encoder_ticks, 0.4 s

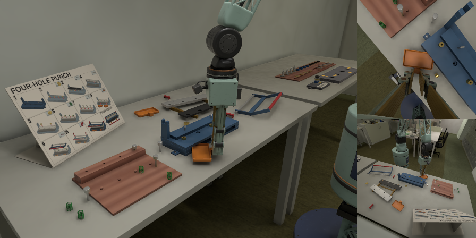R joints 37 35 122 -1 23 10, 532 -385 40, 0 0 -100, -73 -69 0, 18. Torso joints 37. Base. Camera 1210 102 486, -66 -65 -39, -70 71 0
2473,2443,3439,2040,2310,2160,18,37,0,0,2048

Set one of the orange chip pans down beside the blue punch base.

2441,2445,3433,2056,2312,2350,13,37,0,0,2048
